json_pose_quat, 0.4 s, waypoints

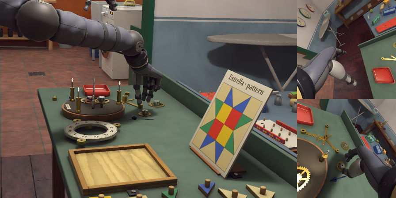R 594 -392 854, 2 1 -100, 90 43 2, 27, tips 14 26 125, 24 67 126, 7 68 126, -10 41 59, -22 40 54. L 631 -25 1109, 0 0 -100, -100 0 0, 96, tips 15 12 123, 21 -106 124, 4 -106 125, -13 -107 122, -28 -104 102. Base. Camera -137 -1465 1230, 55 79 -28, 83 -56 5
{"right": {"position": [0.594, -0.392, 0.854], "rotation": [0.006, 0.534, 0.845, 0.008], "gripper": 0.027, "thumb": [0.014, 0.026, 0.125], "index": [0.024, 0.067, 0.126], "middle": [0.007, 0.068, 0.126], "ring": [-0.010, 0.041, 0.059], "little": [-0.022, 0.040, 0.054]}, "left": {"position": [0.631, -0.025, 1.109], "rotation": [0.000, 0.707, -0.707, -0.001], "gripper": 0.096, "thumb": [0.015, 0.012, 0.123], "index": [0.021, -0.106, 0.124], "middle": [0.004, -0.106, 0.125], "ring": [-0.013, -0.107, 0.122], "little": [-0.028, -0.104, 0.102]}, "base": [0.000, 0.000, 0.000]}

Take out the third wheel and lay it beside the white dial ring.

{"right": {"position": [0.484, -0.345, 0.937], "rotation": [0.001, 0.419, 0.908, -0.001], "gripper": 0.028, "thumb": [0.015, 0.026, 0.125], "index": [0.024, 0.068, 0.126], "middle": [0.007, 0.068, 0.125], "ring": [-0.010, 0.041, 0.066], "little": [-0.021, 0.039, 0.059]}, "left": {"position": [0.630, -0.025, 1.109]}}
